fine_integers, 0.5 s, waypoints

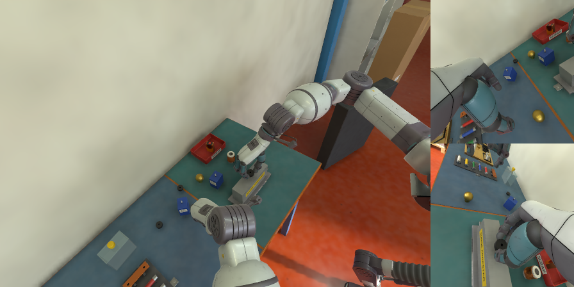R 730 -79 123, 0 1 -100, 71 71 0, 21, tips 21 36 153, 33 79 154, 9 77 155. L 766 202 180, 0 0 -100, -96 28 0, 48, tips 21 -11 153, 21 -104 154, 9 -54 92. Base. Camera 555 453 923, 35 -57 -74, -90 -42 -10
73013,-7879,12276,-11995,-28960,-124,2111,2137,3627,15316,3341,7873,15426,868,7683,15454,76564,20229,18027,18904,-25076,49,4805,2124,-1087,15328,2101,-10433,15412,887,-5431,9241,0,0,0

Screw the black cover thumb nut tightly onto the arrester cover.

73008,-7772,10894,-14030,-28024,-120,561,2387,5632,14712,3232,6561,14999,816,6877,15143,76576,20205,18024,18906,-25078,47,4807,2176,-1084,15249,2095,-10454,15411,888,-5444,9201,-2,-14,-4
